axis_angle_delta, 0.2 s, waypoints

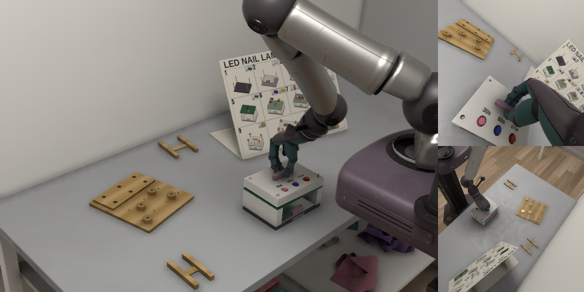R 433 -46 112, -3 1 -100, 100 -3 -3, 9, tips 14 32 125, 24 56 125, 6 56 125, -10 43 56, -22 42 50. Base. Camera -356 961 891, 62 -61 -49, -69 -73 3

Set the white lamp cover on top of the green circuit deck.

position: -0.1 -0.2 0.0; rotation: -0.11 0.11 0.99 0.5; gripper: 0.0; thumb: 0.1 2.1 -0.7; index: -0.1 -0.6 -0.2; middle: -0.1 -1.3 -0.7; ring: 0.0 0.0 0.0; little: 0.0 0.0 0.0
base: 0.0 0.0 0.0
